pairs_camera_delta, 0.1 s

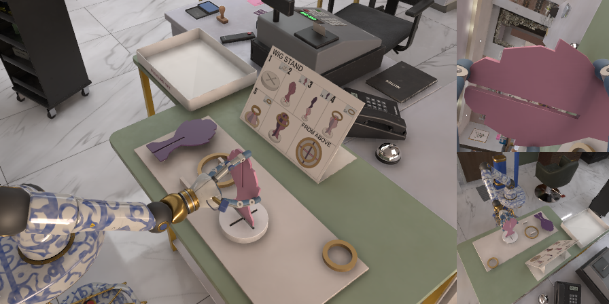R 37 55 1092, 83 -40 40, -8 61 79, 139, tips 0 -78 148, 67 39 147, -66 39 147. Base. Camera 1045, -2 -71 -71

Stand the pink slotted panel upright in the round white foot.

position x=+0 y=+0 z=+0 rotation rx=+0.0 ry=+0.0 rz=+0.1 grip=-15 thumb thumb_x=+0 thumb_y=+35 thumb_z=+4 index index_x=-51 index_y=-30 index_z=+0 middle middle_x=+52 middle_y=-27 middle_z=-1 | base forward=+0 left=+0 turn_left=+0.0
